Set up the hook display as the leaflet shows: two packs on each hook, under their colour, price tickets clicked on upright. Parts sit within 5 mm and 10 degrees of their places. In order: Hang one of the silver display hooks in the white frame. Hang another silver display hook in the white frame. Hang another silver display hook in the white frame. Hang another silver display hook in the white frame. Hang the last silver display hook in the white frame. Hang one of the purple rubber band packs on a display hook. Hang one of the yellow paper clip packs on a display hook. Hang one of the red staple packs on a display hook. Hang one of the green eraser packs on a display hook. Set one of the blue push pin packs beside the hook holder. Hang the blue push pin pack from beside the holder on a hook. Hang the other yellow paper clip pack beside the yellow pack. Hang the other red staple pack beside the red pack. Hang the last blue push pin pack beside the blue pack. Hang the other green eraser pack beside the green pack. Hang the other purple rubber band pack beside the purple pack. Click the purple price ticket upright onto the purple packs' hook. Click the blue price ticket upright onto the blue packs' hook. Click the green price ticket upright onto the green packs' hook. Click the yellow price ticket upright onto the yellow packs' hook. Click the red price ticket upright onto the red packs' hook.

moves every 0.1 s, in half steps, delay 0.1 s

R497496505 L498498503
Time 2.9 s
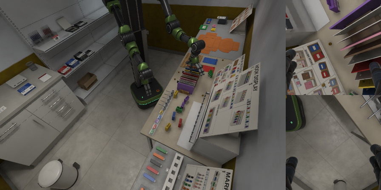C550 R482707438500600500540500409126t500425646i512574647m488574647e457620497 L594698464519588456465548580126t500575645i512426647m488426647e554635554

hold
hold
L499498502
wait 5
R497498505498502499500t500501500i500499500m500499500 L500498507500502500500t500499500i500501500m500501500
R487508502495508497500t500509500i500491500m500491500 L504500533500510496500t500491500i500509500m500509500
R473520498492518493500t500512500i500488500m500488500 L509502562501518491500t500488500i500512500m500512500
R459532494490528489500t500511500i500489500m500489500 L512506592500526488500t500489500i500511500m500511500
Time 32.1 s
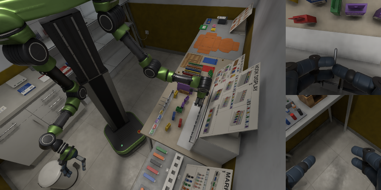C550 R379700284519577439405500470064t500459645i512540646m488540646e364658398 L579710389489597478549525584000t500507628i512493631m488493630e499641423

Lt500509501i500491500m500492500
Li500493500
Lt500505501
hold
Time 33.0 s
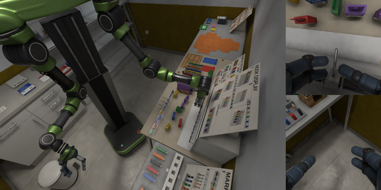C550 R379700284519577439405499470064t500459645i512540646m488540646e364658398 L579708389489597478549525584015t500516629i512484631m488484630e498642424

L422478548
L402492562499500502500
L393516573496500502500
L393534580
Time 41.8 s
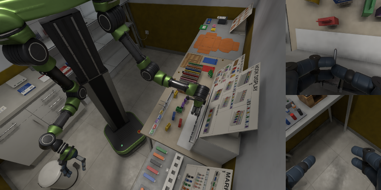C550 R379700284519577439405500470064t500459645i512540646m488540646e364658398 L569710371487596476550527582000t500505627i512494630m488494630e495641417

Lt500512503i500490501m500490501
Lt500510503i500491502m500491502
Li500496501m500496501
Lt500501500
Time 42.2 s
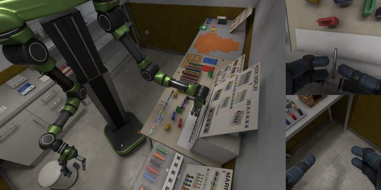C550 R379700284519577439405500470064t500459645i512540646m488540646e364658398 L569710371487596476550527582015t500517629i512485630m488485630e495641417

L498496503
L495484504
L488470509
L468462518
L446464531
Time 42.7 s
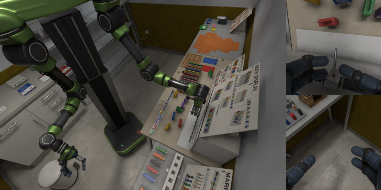C550 R379700284519577439405500470064t500459645i512540646m488540646e364658398 L568708371487596476550527582016t500517629i512484631m488484630e495642418

L423478547
L409492562
L407516572499500502500
L413534578496500502500
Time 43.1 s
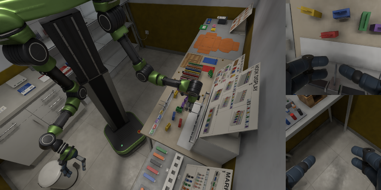C550 R379700284519577439405500470064t500459645i512540646m488540646e364658398 L558704378488596476550527582016t500517629i512484631m488484630e484650424

L425548578
L431552580496500502500
L433554579497500501500
L433554579496498500500
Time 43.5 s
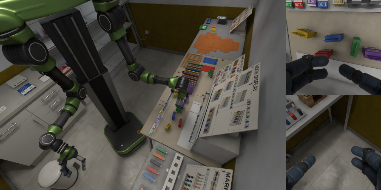C550 R379700284519577439405500470064t500459645i512540646m488540646e364658398 L544711391487596474550529582016t500517629i512484631m488484630e469657435

L433556579496498500500
L433556579
L432556581496500502500
L433554579496500502500
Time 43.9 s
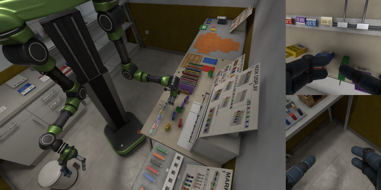C550 R379700284519577439405500470064t500459645i512540646m488540646e364658398 L534720404487595472549531581016t500517629i512484631m488484630e455659444

L435552575
L440548571497500501500
L450540559
L461530544498500499500
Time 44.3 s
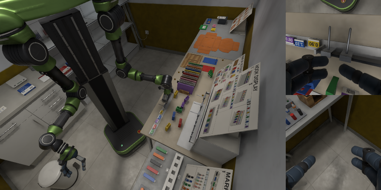C550 R379700284519577439405500470064t500459645i512540646m488540646e364658398 L523729417486594470549533581016t500517629i512484631m488484630e442659450

L477518526498500499500
hold
hold
hold
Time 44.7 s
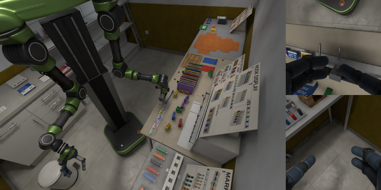C550 R379700284519577439405500470064t500459645i512540646m488540646e364658398 L518733423486594469549534580016t500517629i512484631m488484630e437659451

L503516499500498500500
L504530498
L504536498
L503530499
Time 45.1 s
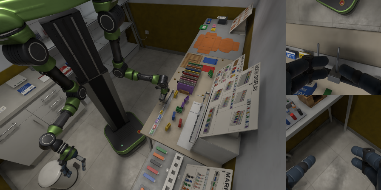C550 R379700284519577439405500470064t500459645i512540646m488540646e364658398 L518735423486594469548534581016t500517629i512484631m488484630e437659451

L502524501
L500518500
hold
hold
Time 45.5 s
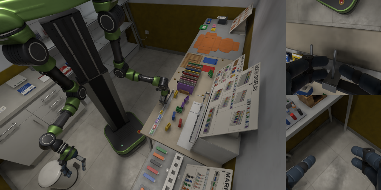C550 R379700284519577439405500470064t500459645i512540646m488540646e364658398 L519740422486594469548534581016t500517629i512484631m488484630e439659451

L499500502
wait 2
Lt500496500i500505500m500505500
hold
Lt500496500i500505500m500505500
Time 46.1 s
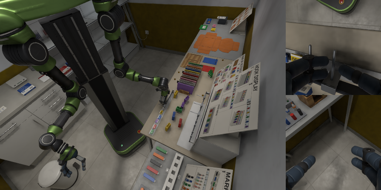C550 R379700284519577439405500470064t500459645i512540646m488540646e364658398 L519741422486594469548534581013t500516629i512486631m488486631e439659451

Lt500496500i500505500m500505500
Lt500496500i500505500m500505500
Lt500496500i500505500m500505500
Lt500496501i500501500m500500499
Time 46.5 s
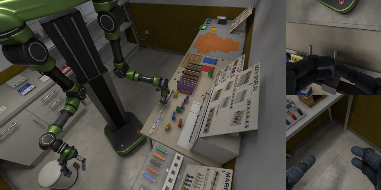C550 R379700284519577439405500470064t500459645i512540646m488540646e364658398 L519741422486594469548534581003t500511629i512491631m488491631e439659451

Lt500497498i500503498m500503498
Lt500491493i500508495m500508495
Lt500486487i500513491m500513492
Lt500485487i500514491m500514491
Lt500487491
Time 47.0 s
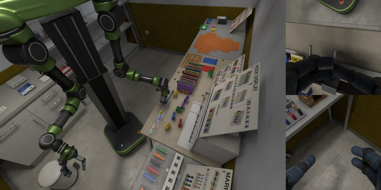C550 R379700284519577439405500470064t500459645i512540646m488540646e364658398 L519741422486594469548534581000t500505624i512493630m488493630e439659451

L499496502t500490494i500511494m500511494
L499488502t500492496i500509496m500509496
L499480502t500494497i500507497m500507497
L497470501t500496499i500504498m500504498
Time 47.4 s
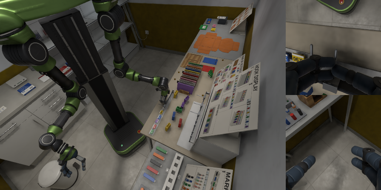C550 R379700284519577439405500470064t500459645i512540646m488540646e364658398 L519740422486594469548534581000t500506626i512495630m488494629e439659451

L497458501t500499500i500502499m500502499
L497442501
L508432484
L521428454t500497499i500504498m500504498
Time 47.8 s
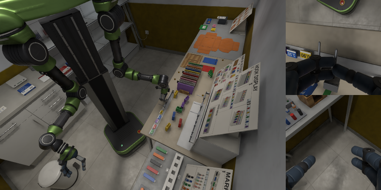C550 R379700284519577439405500470064t500459645i512540646m488540646e364658398 L519732422486594469548534581000t500507627i512494630m488494630e437659451

L534434420501500503500t500496498
L544444396
L550450383t500495497m500505497
L551452377t500494496i500505497
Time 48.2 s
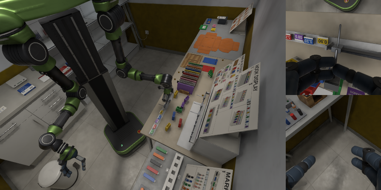C550 R379700284519577439405500470064t500459645i512540646m488540646e364658398 L524722409485594469548534581000t500507628i512495630m488495630e444659449

L551452377
L550452378499500502500
L550452378501500503500t500493495i500506496m500506496
L550452378
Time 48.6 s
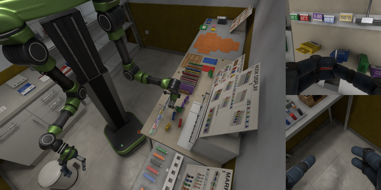C550 R379700284519577439405500470064t500459645i512540646m488540646e364658398 L533714388485594470548534581000t500507628i512495630m488495630e460659440

L554454381t500492494i500507496m500507496
L559458384
L566464395t500491494
L571474410
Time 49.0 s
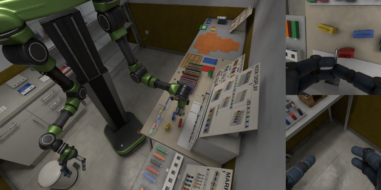C550 R379700284519577439405500470064t500459645i512540646m488540646e364658398 L543707367484594470547534581000t500507627i512495630m488495630e475653426

L570482430t500490493i500508495m500508495
L562490451500500500500
L543494472t500489492i500509495m500509495
L523496488
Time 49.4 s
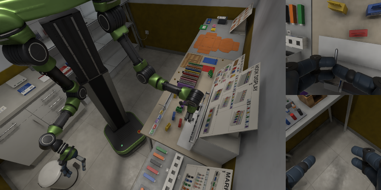C550 R379700284519577439405500470064t500459645i512540646m488540646e364658398 L554704355483594471547534581000t500507627i512495630m488495630e488644414

Lt500488491i500509494m500510494
hold
Lt500487490i500510493
hold
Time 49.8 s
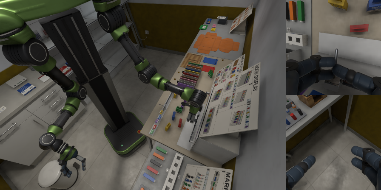C550 R379700284519577439405500470064t500459645i512540646m488540646e364658398 L556704354483594471547534581000t500507627i512495630m488495630e491642412

Lt500486489i500511493m500511493
L501498498502500497500
L506498494506500494500i500512492m500512492
L508498491509500494500
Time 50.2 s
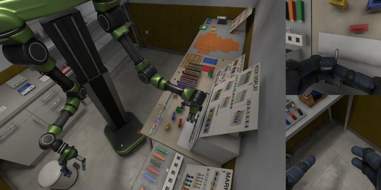C550 R379700284519577439405500470064t500459645i512540646m488540646e364658398 L556704354484594471548533582000t500507627i512495630m488495630e491642412

L508498491510500495500
L507500492510500495500
L506502494510500495500
L502508497
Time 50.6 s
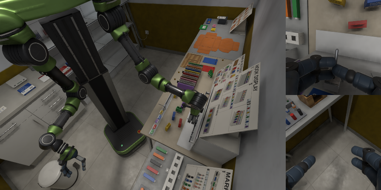C550 R379700284519577439405500470064t500459645i512540646m488540646e364658398 L558704353487596477549527583000t500506627i512495630m488495630e492640409

L501512498
L503518499
L502520501
L502522501
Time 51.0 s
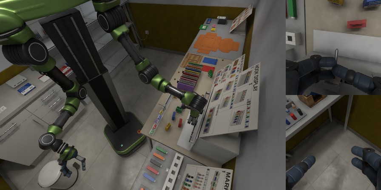C550 R379700284519577439405500470064t500459645i512540646m488540646e364658398 L558707352488597479549524584000t500506627i512495630m488495630e493638407

L502518501
L500512500
hold
L498502503t500491495i500509495m500510495
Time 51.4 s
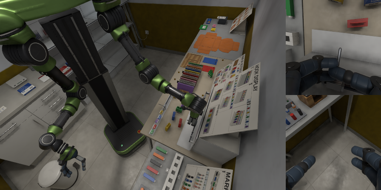C550 R379700284519577439405500470064t500459645i512540646m488540646e364658398 L558710352489597479549524584000t500501623i512499628m488498627e493638407

Lt500493497i500507497m500508497
Lt500495499i500505498m500506498
Lt500497499i500504498m500505498
Lt500497499
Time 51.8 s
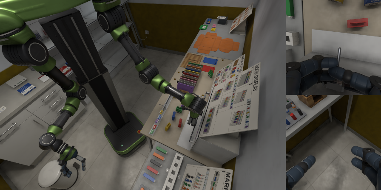C550 R379700284519577439405500470064t500459645i512540646m488540646e364658398 L558710352489597479549524584000t500501625i512498629m488498629e493638407

Lt500496498i500506497
L499498502t500495498m500506497
Lm500507496
Lt500494497i500507496
Li500508495m500508495
Lt500493496
Lt500494496
Lt500500499i500501498m500501498
Lt500510502i500492500m500492500
Lt500515504i500487501m500487501
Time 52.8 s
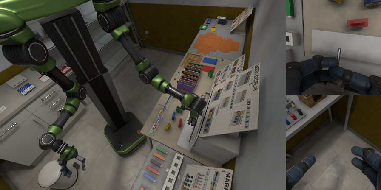C550 R379700284519577439405500470064t500459645i512540646m488540646e364658398 L558710352489597479549524584000t500501626i512498630m488498629e493638407

Lt500514504i500487501m500488501
Lt500513505
Lt500513505
Lt500513505
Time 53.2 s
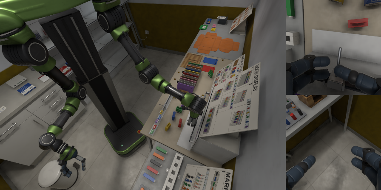C550 R379700284519577439405500470064t500459645i512540646m488540646e364658398 L558709352489597479549524584008t500510626i512485630m488486630e493638407

L500506507t500513505
L503502507t500501501
L501496510t500496499
L495484511t500494499
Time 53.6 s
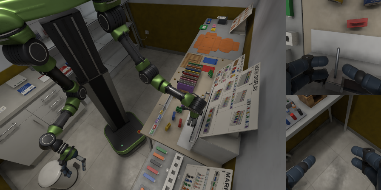C550 R379700284519577439405499470064t500459645i512540646m488540646e364658398 L559710352488597479549524584022t500523631i512484630m488485630e493638407

L487470513
L470462519
L452466529
L428476545
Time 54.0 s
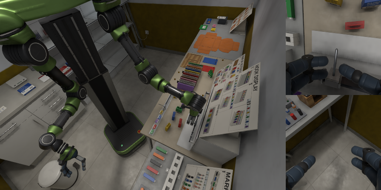C550 R379700284519577439405500470064t500459645i512540646m488540646e364658398 L557707354489597479549524584016t500517630i512484630m488484630e491641410

L414492560
L416512573497500501500
L423528580
L438540584496502502500
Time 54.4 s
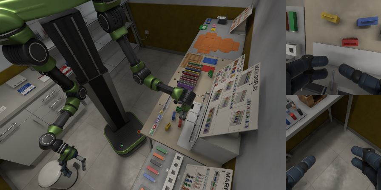C550 R379700284519577439405500470064t500459645i512540646m488540646e364658398 L545704363489597478549524584016t500517630i512484630m488484630e479650420

L444546585496502502500
L448548586495500501500
L446550584495500501500
L448548586495500501500
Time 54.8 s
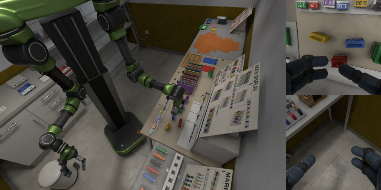C550 R379700284519577439405500470064t500459645i512540646m488540646e364658398 L535712377488596476549527583016t500517630i512484630m488484630e467657432

L446548584496500502500
L448548586496500502500
L447550583495500501500
L449550584495502501500
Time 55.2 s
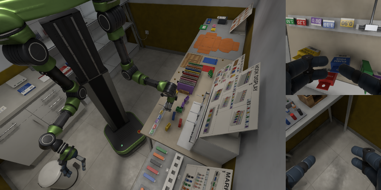C550 R379700284519577439405500470064t500459645i512540646m488540646e364658398 L526720391487595473549530582016t500517630i512484630m488484630e455659443

L449548584
L451544580496500500500
L454540572497500501500
L463534557497500501500
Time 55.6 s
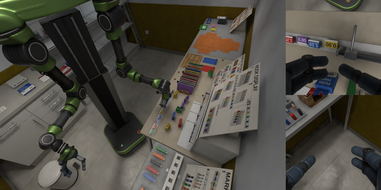C550 R379700284519577439405500470064t500459645i512540646m488540646e364658398 L518728405486595470549533581016t500517630i512484630m488484630e443659451

L474524543497500501500
L485514524
hold
hold
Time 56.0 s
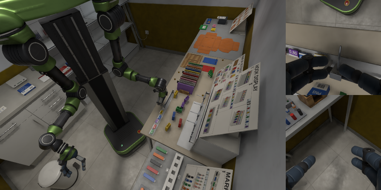C550 R379700284519577439405500470064t500459645i512540646m488540646e364658398 L513733413486594469549534580016t500517630i512484630m488484630e436659454

L499500502
hold
hold
L500510500
L503524499
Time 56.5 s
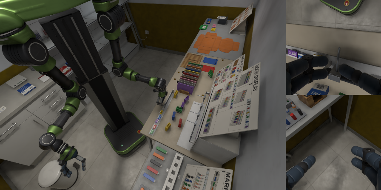C550 R379700284519577439405500470064t500459645i512540646m488540646e364658398 L513733414486594469549534580016t500517630i512484630m488484630e436659454

L504534498
L504532498
L501526498
L500518500
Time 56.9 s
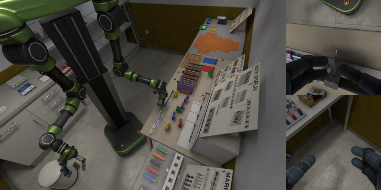C550 R379700284519577439405500470064t500459645i512540646m488540646e364658398 L513739413485594469549534580016t500517630i512484630m488484630e438659453

L499510502
L499504502
hold
hold
Lt500498500i500501500m500501500
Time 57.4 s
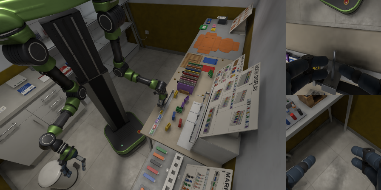C550 R379700284519577439405500470064t500459645i512540646m488540646e364658398 L513741413486594469549534580016t500517630i512484630m488484630e438659453

Lt500495500i500505500m500505500
Lt500495500
Lt500495500i500505500m500505500
Lt500495500i500505500m500505500
Lt500495500i500505500m500505500
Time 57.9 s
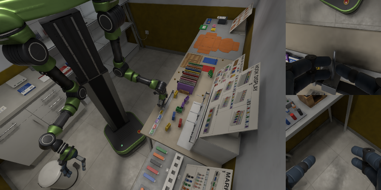C550 R379700284519577439405500470064t500459645i512540646m488540646e364658398 L513741413486594469549534580005t500511630i512489630m488489630e438659453

Lt500495500i500505500m500505500
Lt500498498i500501499m500501499
Lt500491493i500505496m500506496
L499494502t500485487i500510492m500511492
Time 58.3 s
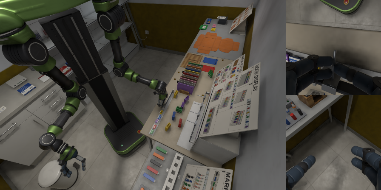C550 R379700284519577439405500470064t500459645i512540646m488540646e364658398 L513741413486594469549534580001t500509630i512491631m488491631e438659453

L499486502t500483486i500513491m500514491
L499476502t500487490i500512493m500513492
L499470502t500488492i500512493
L499458502m500513492
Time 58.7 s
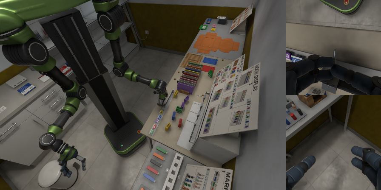C550 R379700284519577439405500470064t500459645i512540646m488540646e364658398 L513738413486594469549534580000t500505626i512492629m488493629e438659453

L500446500i500513493
L504436481502500501500
L513432456
L523436423
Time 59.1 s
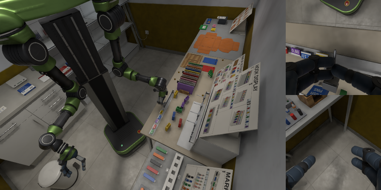C550 R379700284519577439405500470064t500459645i512540646m488540646e364658398 L514729412486594469548534581000t500505627i512493630m488493630e437659454

L529446398
L534454383
L534458378
L535460376501500503500
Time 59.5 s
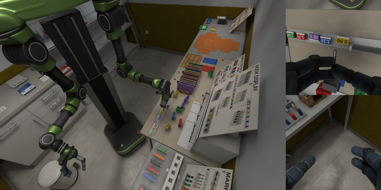C550 R379700284519577439405500470064t500459645i512540646m488540646e364658398 L519720395486594470549533581000t500505627i512493630m488493630e446660449

L534460378
L535458376
L534458378499500502500
L535458376t500488492i500512491m500513490
